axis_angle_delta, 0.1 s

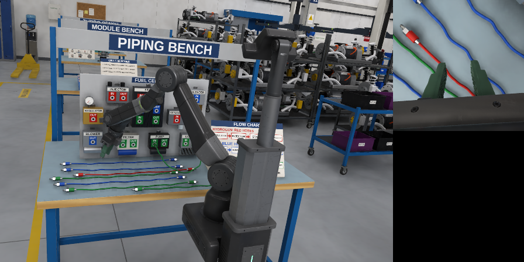R 566 412 105, 24 29 -93, 77 -64 0, 34. Base. Camera -1044 588 753, 89 -35 -30, -34 -94 11

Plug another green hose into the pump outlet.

position: -1.9 5.1 -0.6; rotation: 0.05 0.00 1.00 9.0
base: 0.0 0.0 0.0
